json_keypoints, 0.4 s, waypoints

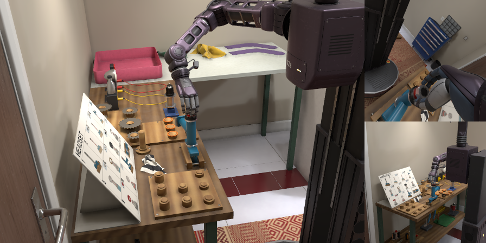R 384 -220 1003, -1 0 -100, -21 98 0, 34, tips 13 16 105, 18 61 106, 3 63 106, -11 53 102, -23 57 92. Base. Camera 611 913 1557, -15 -88 -46, -98 19 -4
{"arm": {"points": [384.9, -220.3, 1123.1, 389.4, -246.7, 1003.0, 378.0, -194.0, 1003.2], "thumb": [13.3, 15.6, 104.8], "index": [17.8, 61.2, 105.8], "middle": [2.6, 63.0, 105.9], "ring": [-11.2, 53.4, 101.9], "little": [-23.3, 56.7, 91.6]}, "base": [0.0, 0.0, 0.000]}

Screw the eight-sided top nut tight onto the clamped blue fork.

{"arm": {"points": [384.3, -220.9, 1128.0, 390.0, -253.8, 1007.9, 376.2, -187.9, 1008.1], "thumb": [12.2, 9.2, 104.3], "index": [17.6, 69.3, 105.7], "middle": [3.6, 68.8, 105.3], "ring": [-10.5, 68.6, 101.9], "little": [-23.3, 70.6, 91.8]}, "base": [0.1, -0.1, 0.000]}
